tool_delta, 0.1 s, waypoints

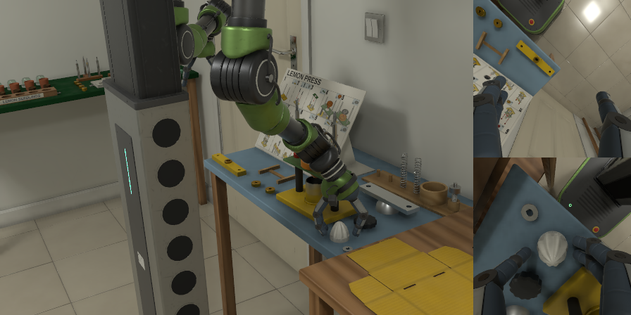R 210 707 1261, 0 100 0, -95 0 30, 60, tips 0 -39 145, 12 37 146, -12 38 147. L -133 452 1802, 0 100 0, -91 0 41, 126, tips 0 75 145, 12 -74 147, -12 -74 147. Base. Camera 732, -2 37 93, 100 7 0

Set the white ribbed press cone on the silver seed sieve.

R500499501500500500499t500499500i500500500m500499500 L501500501500501501500t500500500i500500500m500500500 B500500500
